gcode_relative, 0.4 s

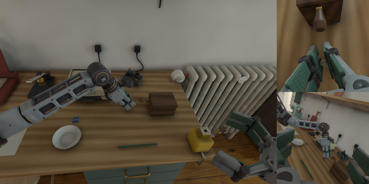R 512 -83 300, -4 100 -7, 100 4 8, 112. L 621 286 55, 45 -30 -84, -55 -83 0, 13. Camera 219 -31 603, 61 41 -67, 61 -78 8

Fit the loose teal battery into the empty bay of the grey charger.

T2 G91 G1 X3.1 Y3.1 Z73.0 A0.0 B-0.1 C3.3 S0.5
